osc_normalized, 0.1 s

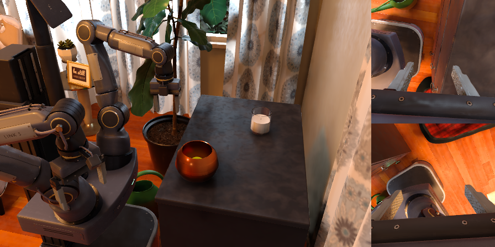R 219 -311 887, 0 0 -100, -42 -91 0, 110. L 280 231 834, 4 -3 -100, 100 7 4, 67. Camera 633 -862 1494, -21 82 -54, 97 24 -1

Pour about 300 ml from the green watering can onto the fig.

[-0.003, 0.000, 0.001, 0.000, 0.000, 0.000, -1.00, -0.074, 0.090, -0.070, -0.007, 0.016, 0.116, -0.22]
